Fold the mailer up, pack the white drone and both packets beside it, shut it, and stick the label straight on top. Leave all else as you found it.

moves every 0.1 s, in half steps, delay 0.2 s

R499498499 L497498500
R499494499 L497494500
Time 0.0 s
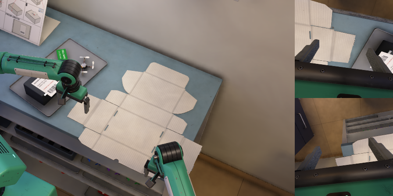C555 R541852396499600500411500545110e562810307 L454855480500600500410500544110e363813494

R497482500e500482503 L499482499e501484501
R496466499e502466504 L497466497e503470500
R496450499e502454504 L496452499e503458500
R497442497e502450504 L496444499e503452500
R499444499e502450504 L497446500e503452500
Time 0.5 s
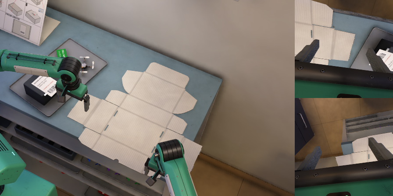C555 R541847396499600500411500545110e562806307 L454850480500600500410500544110e363809494

R497450500e502450504 L499450499e503454500
R497452500e502450504 L499452499e503454500
R497452500e500450503 L497452500e503454500
R497458497e500458503 L497458500e500460500
R497460497e500462503 L496462499e500466500
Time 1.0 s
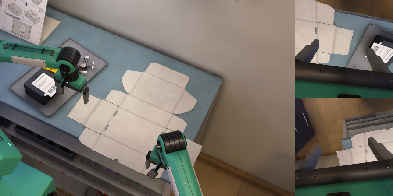C555 R541833396499600500411500545110e562794308 L454837480500600500410500544110e363796494

R496466499e502464504 L497468497e501470501
R497478500e500468503 L499480499e501476501
hold
hold
hold
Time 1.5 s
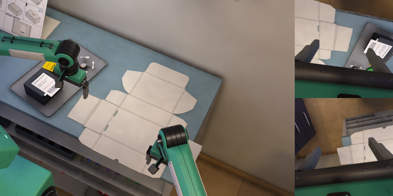C555 R541826396499600500411500545110e562784307 L454830480500600500410500544110e363787494

hold
R493498502500500500460 L493498499500500500460
R478506515500500500460 L480504498500500500460
R458518534500500500460 L463512496500500500464
R436528555501500499475 L445522495
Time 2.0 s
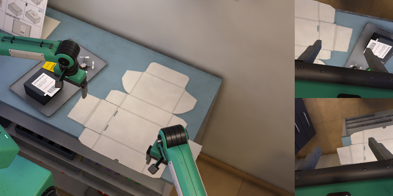C555 R540826397499600500411499545100e562784308 L453830480499600500410499544089e363787494

R419534570 L430528496
R412538574 L426530495
R411540576e503450630 L426530495
R413540574e496454632 L428530493
R411540573e485466641 L426530492499502499500
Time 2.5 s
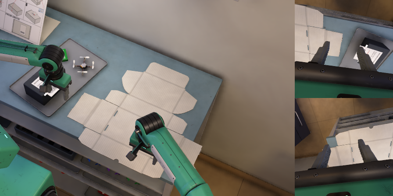C555 R523835413500600500411500545064e565774328 L438837479500600500410500544064e350791495

R411540573e476480641 L426530492
R414538573e469490637 L428530493
R428532561e468492612 L440524494
R445524545e472500583 L456516495
R471510525 L476508497
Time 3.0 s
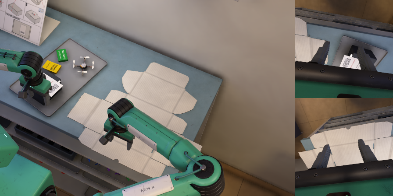C555 R501846432500600499411501545064e561765363 L420845478500600500410500545064e330795492

R490502507 L491502498
hold
hold
hold
hold
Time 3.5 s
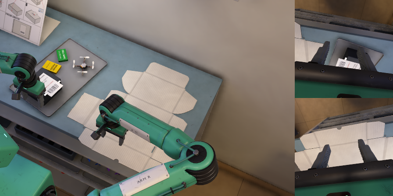C555 R496848437500600500411500545064e557765374 L415847477500600500410500545064e324797490

L499496499501500499500
R500496497 L498496496
hold
hold
R499498499
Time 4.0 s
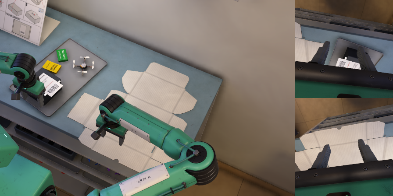C555 R496848437500600500411500545064e557765374 L415847477501600500410501545064e323797489

hold
B501497500
B505487499
B510472498
B515458498
B518449498
B520444497
